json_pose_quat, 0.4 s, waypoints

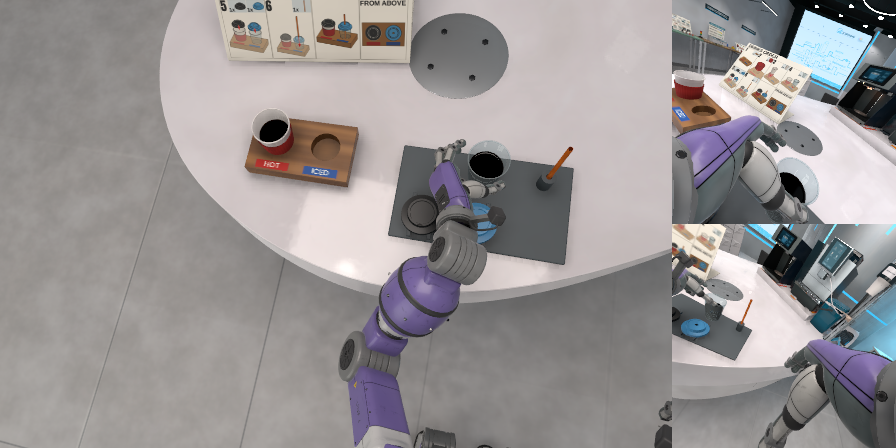R 355 -119 249, 0 0 -100, 99 -16 0, 96, tips 15 -12 123, 21 106 124, 4 106 125, -13 107 122. L 646 175 123, 67 -48 -57, -58 -81 0, 87, tips 16 4 124, 24 -97 125, 6 -97 125, -10 -40 66. Base. Camera 267 236 997, 24 18 -95, 24 -96 -12
{"right": {"position": [0.355, -0.119, 0.249], "rotation": [0.000, 0.762, 0.647, 0.002], "gripper": 0.096, "thumb": [0.015, -0.012, 0.123], "index": [0.021, 0.106, 0.124], "middle": [0.004, 0.106, 0.125], "ring": [-0.013, 0.107, 0.122]}, "left": {"position": [0.646, 0.175, 0.123], "rotation": [0.142, 0.845, -0.270, 0.440], "gripper": 0.087, "thumb": [0.016, 0.004, 0.124], "index": [0.024, -0.097, 0.125], "middle": [0.006, -0.097, 0.125], "ring": [-0.010, -0.040, 0.066]}, "base": [0.000, 0.000, 0.000]}

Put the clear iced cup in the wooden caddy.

{"right": {"position": [0.355, -0.120, 0.249]}, "left": {"position": [0.667, 0.160, 0.084], "rotation": [0.142, 0.845, -0.270, 0.439], "thumb": [0.016, 0.005, 0.124], "index": [0.024, -0.098, 0.125]}}
